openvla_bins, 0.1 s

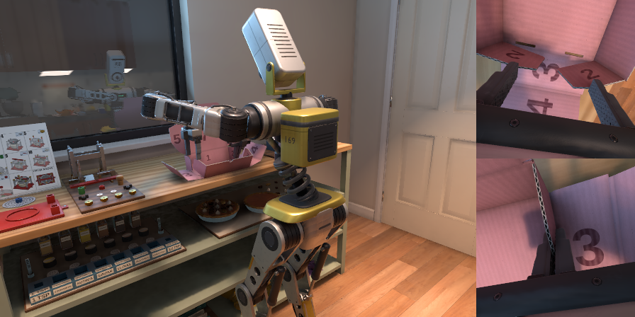R -9 -14 1614, -16 84 53, 82 -19 55, 3. L -201 -17 1430, 4 96 26, 56 19 -80, 92. Base. Camera 453, -4 -96 -27

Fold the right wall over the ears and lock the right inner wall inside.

128 128 128 128 128 128 10 128 131 130 129 128 128 181 128 128 128
